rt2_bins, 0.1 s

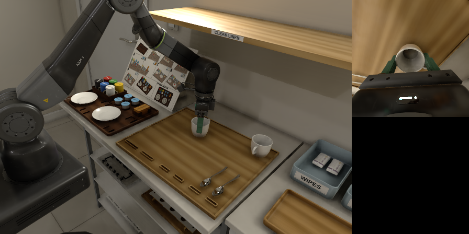R 596 -243 914, 0 0 -100, 86 51 0, 70. Base. Camera -119 -700 1459, 66 54 -52, 65 -76 4

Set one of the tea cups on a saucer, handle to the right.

0 127 131 137 128 129 123 111 128 128 128
